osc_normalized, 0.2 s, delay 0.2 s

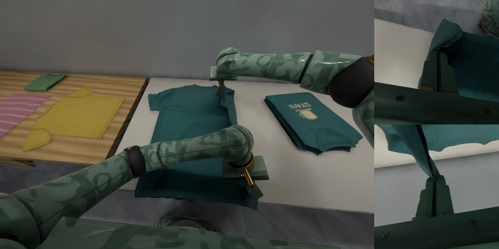R 732 -109 150, 72 -7 -69, 0 100 -10, 2. L 276 -190 48, -25 -47 -84, 0 87 -49, 2. Base. Camera 165 6 489, 62 5 -78, 8 -100 0

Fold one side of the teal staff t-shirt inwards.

[-0.003, 0.066, -0.042, -0.008, 0.007, 0.001, 1.00, -0.001, 0.037, 0.003, 0.000, 0.000, 0.000, 1.00, 0.000, 0.000, 0.000]
